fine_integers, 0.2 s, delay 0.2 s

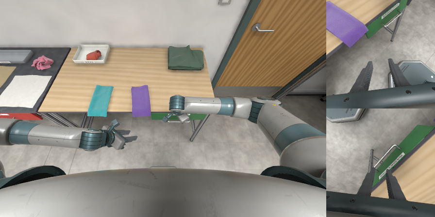R 497 -110 852, 23 -18 -96, 85 51 11, 31. L 363 179 889, 35 -37 -86, -61 -79 8, 46. Base. Head 0 60. Camera 122 1 1609, 50 0 -87, 0 -100 0
49670,-10972,85230,14267,24614,-602,3142,36280,17870,88877,26696,-8858,6816,4608,0,0,0,11,10452

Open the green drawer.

49480,-11141,82759,16372,22722,1578,3142,36219,23808,88900,27073,-10603,10052,5205,-3,-5,-3,11,10446
